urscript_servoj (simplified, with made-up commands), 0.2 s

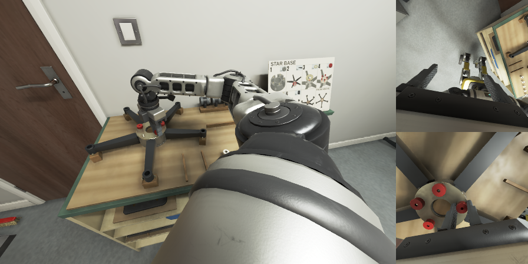R joints 64 65 -63 101 -100 95 135, 435 -344 82, 0 0 -100, -98 21 0, 24. L joints 169 40 -124 89 -34 116 -136, 295 235 485, 0 0 -100, 0 -100 0, 110. Torso joints 369. Base. Head -60 42. Camera 82 -72 449, 37 -64 -67, -87 -50 0
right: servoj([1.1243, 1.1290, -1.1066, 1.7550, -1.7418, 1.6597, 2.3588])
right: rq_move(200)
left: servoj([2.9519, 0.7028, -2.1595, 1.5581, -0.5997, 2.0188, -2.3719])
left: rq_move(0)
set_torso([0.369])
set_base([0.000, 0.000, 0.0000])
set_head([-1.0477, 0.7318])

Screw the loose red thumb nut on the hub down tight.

right: servoj([1.1164, 1.1275, -1.0963, 1.7549, -1.7448, 1.6631, 2.5365])
right: rq_move(255)
set_base([0.000, 0.000, 0.0001])
set_head([-1.0460, 0.7320])
